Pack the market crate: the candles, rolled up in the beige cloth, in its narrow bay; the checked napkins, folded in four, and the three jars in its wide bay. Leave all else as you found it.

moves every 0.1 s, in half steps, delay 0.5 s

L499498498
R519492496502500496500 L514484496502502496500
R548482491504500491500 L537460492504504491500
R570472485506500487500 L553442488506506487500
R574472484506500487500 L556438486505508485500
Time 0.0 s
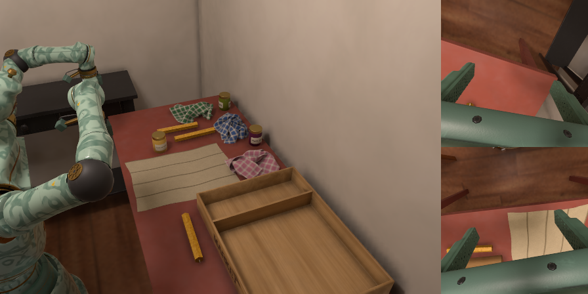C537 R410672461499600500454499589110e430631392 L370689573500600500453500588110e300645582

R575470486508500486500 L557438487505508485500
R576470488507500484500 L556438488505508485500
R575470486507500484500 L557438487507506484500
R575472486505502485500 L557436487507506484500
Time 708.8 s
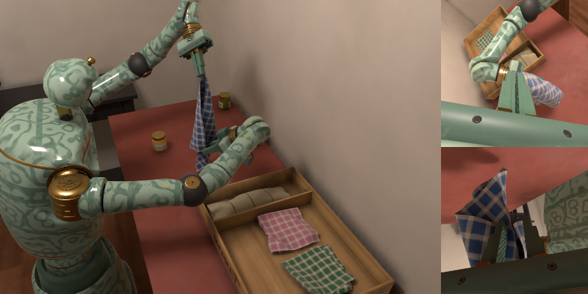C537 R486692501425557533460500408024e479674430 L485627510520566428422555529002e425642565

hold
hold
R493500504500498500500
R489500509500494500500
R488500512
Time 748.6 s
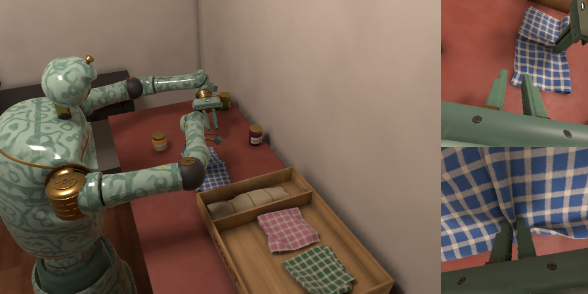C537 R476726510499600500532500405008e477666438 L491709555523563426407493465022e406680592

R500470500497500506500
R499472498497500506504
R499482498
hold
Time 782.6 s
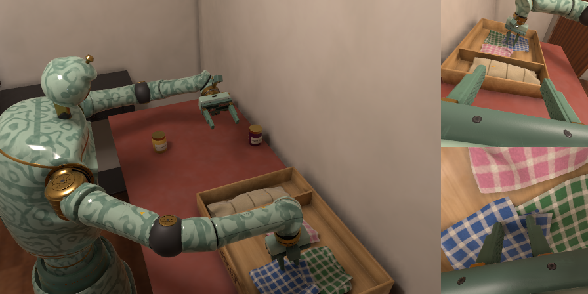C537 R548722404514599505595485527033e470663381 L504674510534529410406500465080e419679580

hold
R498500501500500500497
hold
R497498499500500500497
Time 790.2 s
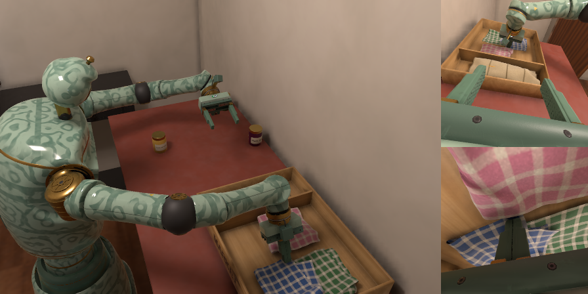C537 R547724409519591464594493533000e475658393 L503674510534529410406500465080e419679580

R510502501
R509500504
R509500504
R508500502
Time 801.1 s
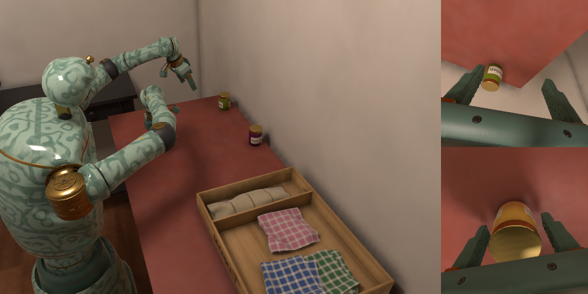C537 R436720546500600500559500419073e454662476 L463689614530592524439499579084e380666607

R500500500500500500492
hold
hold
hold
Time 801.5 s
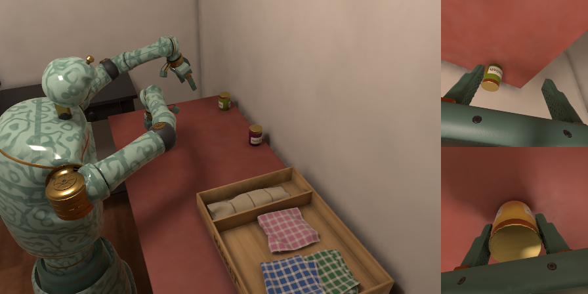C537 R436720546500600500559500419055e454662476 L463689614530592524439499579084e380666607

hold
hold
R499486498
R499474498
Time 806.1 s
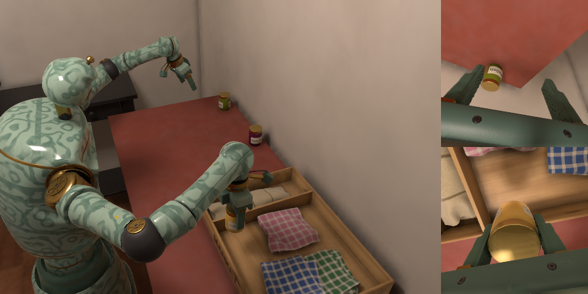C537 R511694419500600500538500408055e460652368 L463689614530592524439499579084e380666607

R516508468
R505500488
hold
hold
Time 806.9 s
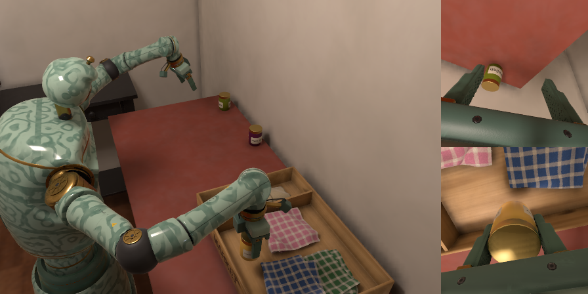C537 R519700403500600500536500407055e457655365 L463689614530592524439499579084e380666607

R496544500
R496540500
R497536499
R497534499
R497532499
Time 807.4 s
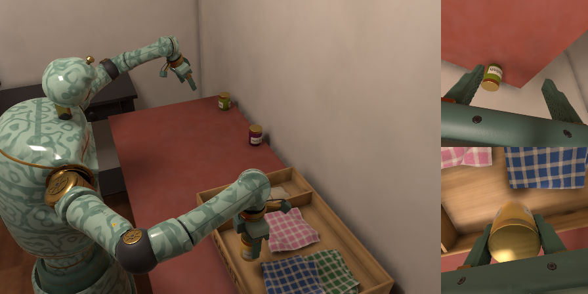C537 R519703403500600500536500407055e457656365 L463689614530592524439499579084e380666607

R497528499
R498520501
R498510501
R500506500
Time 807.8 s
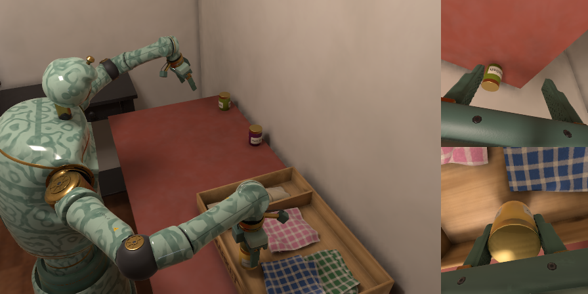C537 R518712403500600500536500407055e457659364 L463689614530592524439499579084e380666607

R499504498
hold
hold
hold
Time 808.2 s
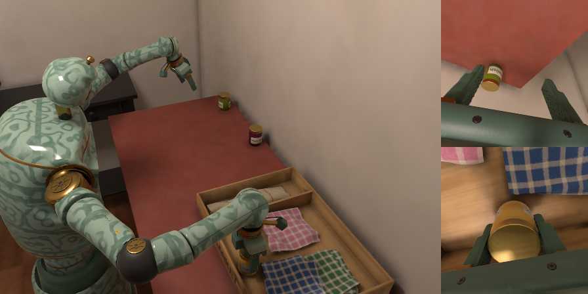C537 R518717403500600500536500407055e457661364 L463689614530592524439499579084e380666607

R498498501
R498500501
hold
hold
R499502498501500502519
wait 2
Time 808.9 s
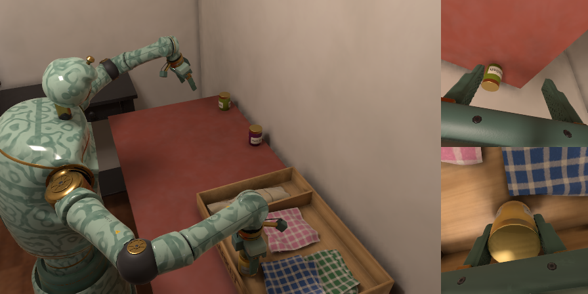C537 R518718403501600500536500407055e457662363 L463689614530592524439499579084e380666607

hold
R498498501
hold
hold
hold
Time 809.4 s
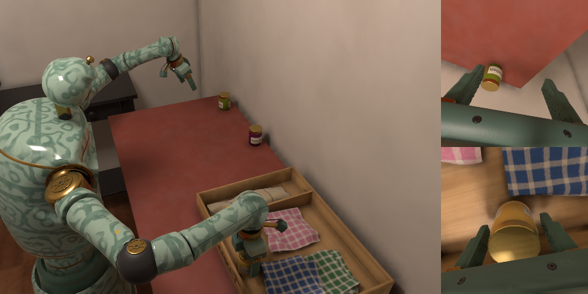C537 R518718403500600501535500407074e457662363 L463689614530592524439499579084e380666607

R500478500
R500458500
R500446500
R497448499
R498448501
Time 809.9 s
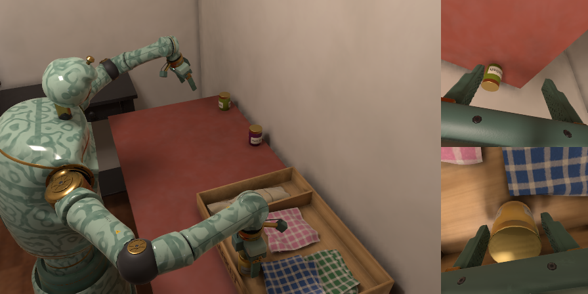C537 R518718403500600500535500407074e457662364 L463689614530592524439499579084e380666607

R498446504
R498444504
R498448504
R499468503
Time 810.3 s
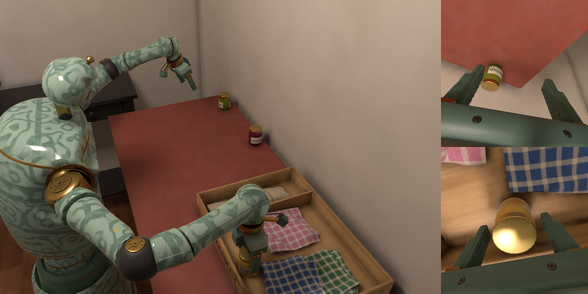C537 R518710403500600501536500407074e457659364 L463689614530592524439499579084e380666607

R498488501
hold
hold
R491490528499498498500
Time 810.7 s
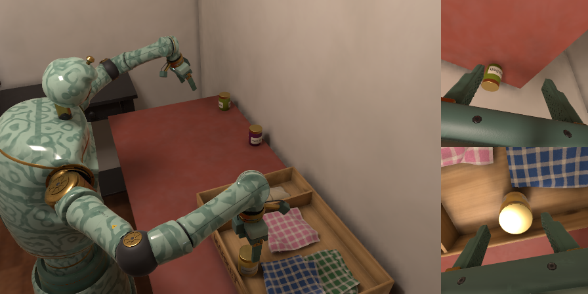C537 R518699404500600501536500407074e457655365 L463689614530592524439499579084e380666607

R485482557501496497500e511482519
R482478573501494497500
R481478571501492497500
R481480571501492497500
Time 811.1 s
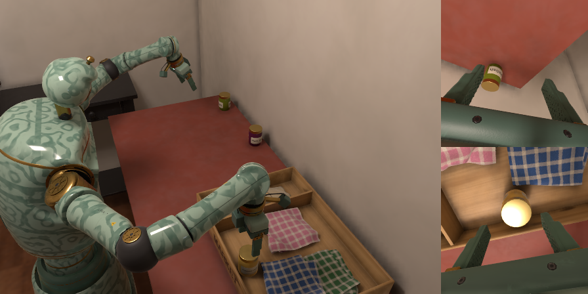C537 R518696404500600500536500407074e458654365 L463689614530592524439499579084e380666607

R481480571502494496500
R481480571502494496500
R481478571502494496500
R480478569502494496500
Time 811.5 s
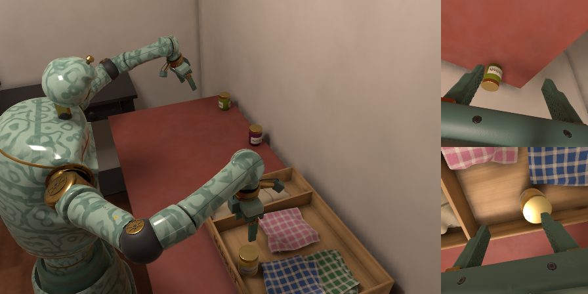C537 R515693415502600500539500408074e459651368 L463689614530592524439499579084e380666607

R480478569502494496500
R481480571501494497500
R484480567501494497500
R488488542
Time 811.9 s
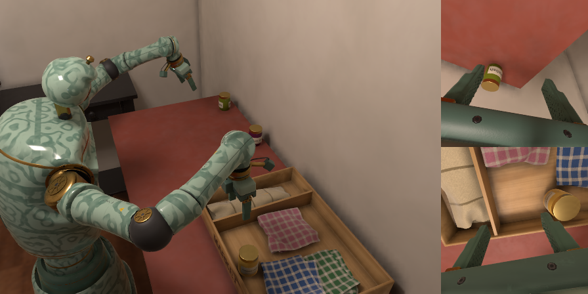C537 R511688432504600501544499410074e464648376 L463689614530592524439499579084e380666607

R495494515502498499500
hold
hold
hold
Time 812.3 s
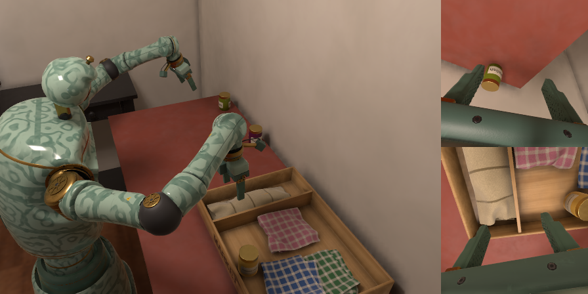C537 R508684447506600502547498412074e468645384 L463689614530592524439499579084e380666607

Re493482500
Re486464499
Re482456501
Re482454506
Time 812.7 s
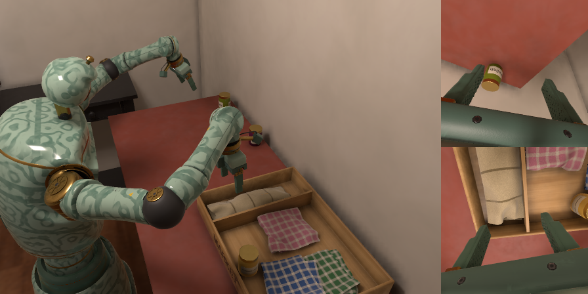C537 R507684448507600502548499412074e469645385 L463689614530592524439499579084e380666607

Re482454508
R499498498e479454508
Re478452513
Re481462511
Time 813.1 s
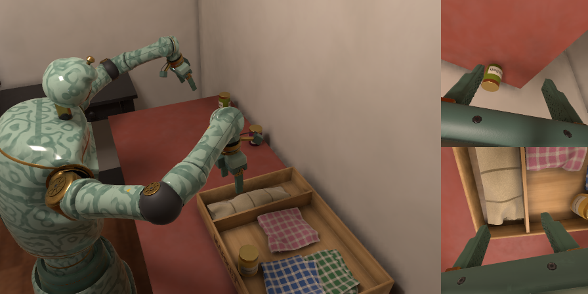C537 R507684449507600502548499412074e466639386 L463689614530592524439499579084e380666607

hold
hold
hold
B500500498
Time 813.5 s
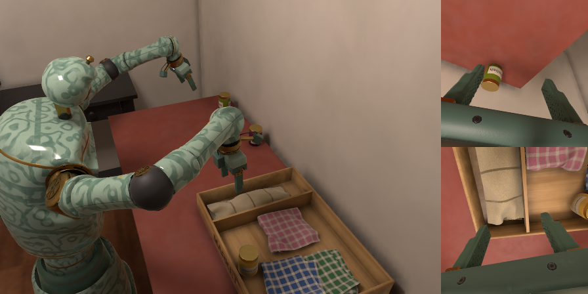C537 R507684449507600502548499412074e462629387 L463689614530592524439499579084e380666607

B500500488
B500500472
B500500455
B500500442
B500500434
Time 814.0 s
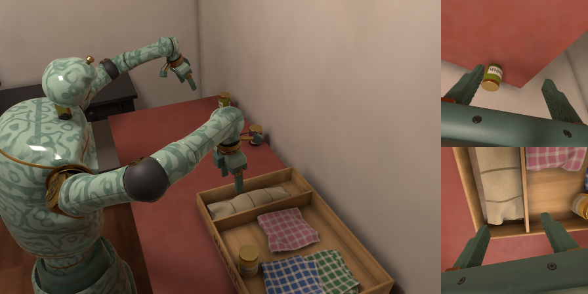C537 R507684448507600502548499412074e461627388 L463689614530592524439499579084e381666607

B500500429
B500500428
B500500433
B500500443
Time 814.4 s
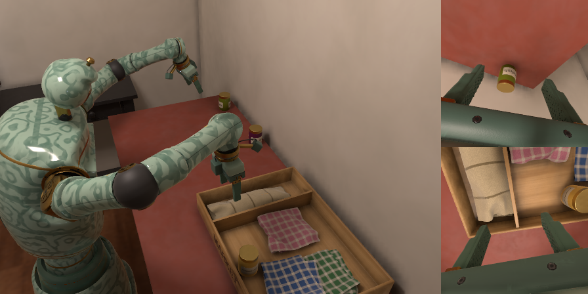C537 R505684434507600502539499408074e451627376 L477689603532592521446499584084e397666603

B500500456
B500500472
hold
hold
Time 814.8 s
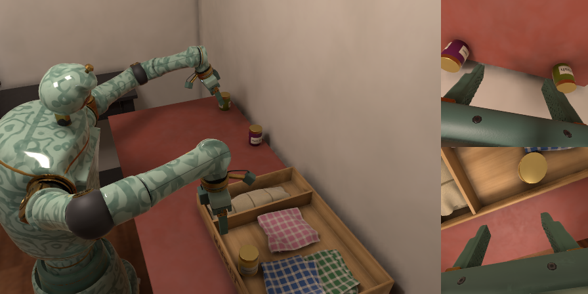C537 R496684405507600500520499402074e432627358 L502689575536592514464499593084e424666591

hold
hold
hold
L512514497500498496494
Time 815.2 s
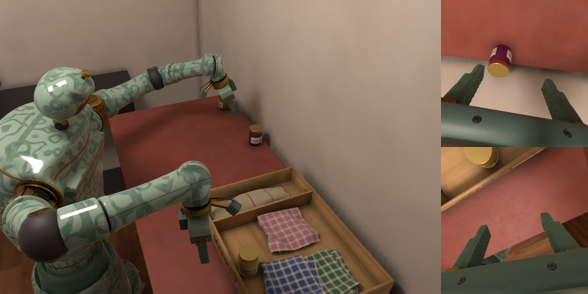C537 R488684389507600500509499400074e422627352 L513689558537592511475499597084e435666585

L529528497502496492500
L536536495504496491500
L537534492503496489500
L535534493503496489500
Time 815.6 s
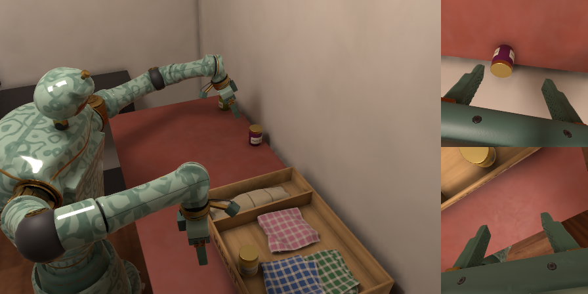C537 R488684389507600500509499400074e422627352 L513689558537592510475499597084e434666585

L535534496503496489500
L535534496503494489500
L534534494501494490500
L529532497500498493500
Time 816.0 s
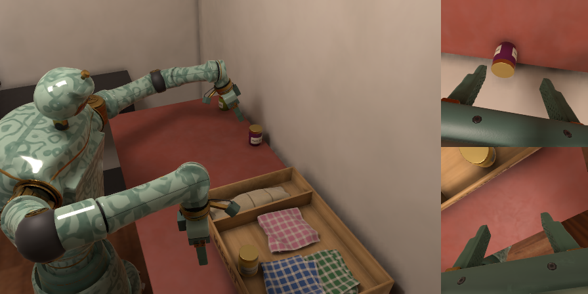C537 R488684389507600500509499400074e422627352 L519695558541590513472499596078e437670583

L521530504
L516528507501500497500
L515526505
L515528505
